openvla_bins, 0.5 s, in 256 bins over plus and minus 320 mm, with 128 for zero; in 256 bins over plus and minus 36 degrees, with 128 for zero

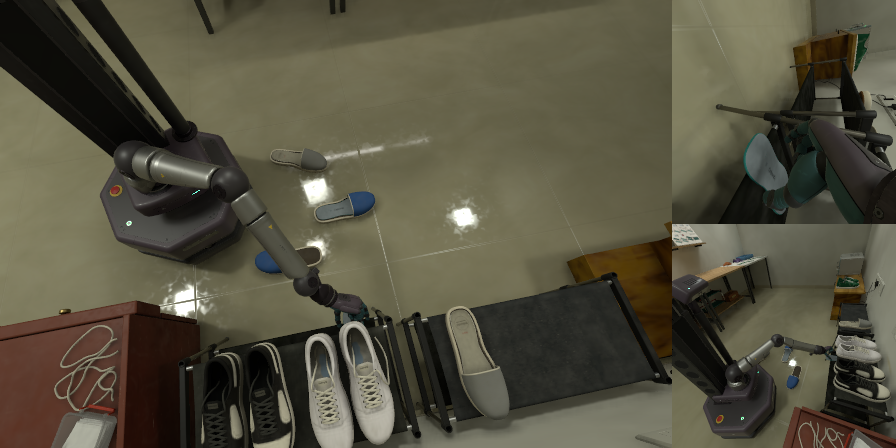R 58 319 1056, 18 86 47, 97 -24 6, 54, tips 15 -1 124, 15 94 125, 6 43 74, -10 40 66, -22 39 59. Base. Camera 1308, -3 -36 -93

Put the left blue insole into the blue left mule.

131 140 133 127 129 126 145 128 128 128 128 128 128 128 128 128 128 128 128 128 128 128 128 128 128
